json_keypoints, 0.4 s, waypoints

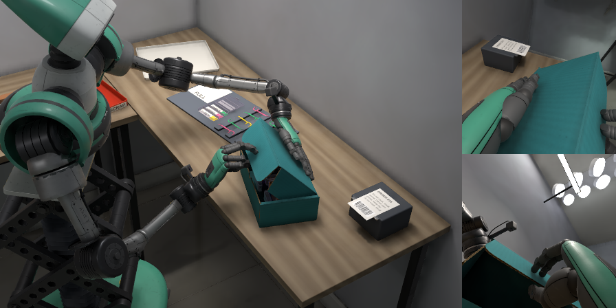R 509 15 149, 97 24 2, -1 -1 100, 19, tips 14 31 124, 24 63 125, 5 66 126, -10 42 57, -21 40 52. L 575 47 92, -47 -55 -69, -84 52 16, 30, tips 55 -104 74, 27 -144 97, 4 -154 102, -18 -145 97, -40 -124 84. Base. Camera 476 -1253 1120, -1 80 -61, 100 2 0
{"right": {"points": [392.7, -14.2, 147.4, 509.3, 15.1, 129.8, 508.9, 14.6, 168.6], "thumb": [14.3, 30.7, 124.3], "index": [24.2, 63.2, 124.8], "middle": [5.2, 65.8, 125.7], "ring": [-9.9, 42.3, 57.1], "little": [-21.5, 40.1, 52.4]}, "left": {"points": [631.3, 112.2, 175.5, 554.1, 59.5, 96.3, 595.7, 33.7, 88.4], "thumb": [55.0, -104.0, 74.1], "index": [27.2, -143.7, 96.9], "middle": [4.2, -153.6, 101.8], "ring": [-17.6, -144.6, 97.4], "little": [-40.2, -124.0, 84.2]}, "base": [0.0, 0.0, 0.000]}

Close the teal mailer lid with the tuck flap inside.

{"right": {"points": [394.7, -15.3, 158.5, 501.6, 11.6, 103.2, 514.4, 14.1, 158.6], "thumb": [14.8, 21.9, 124.5], "index": [23.5, 73.8, 124.9], "middle": [6.7, 74.3, 124.5], "ring": [-9.9, 39.5, 64.4], "little": [-21.2, 39.1, 57.5]}, "left": {"points": [621.2, 109.2, 170.9, 551.2, 58.2, 84.4, 592.1, 33.3, 79.4], "thumb": [55.9, -103.9, 74.1], "index": [27.0, -143.4, 96.7], "middle": [5.1, -150.5, 105.4], "ring": [-17.5, -144.6, 97.4], "little": [-40.0, -123.0, 85.7]}, "base": [-0.1, -0.2, 0.000]}
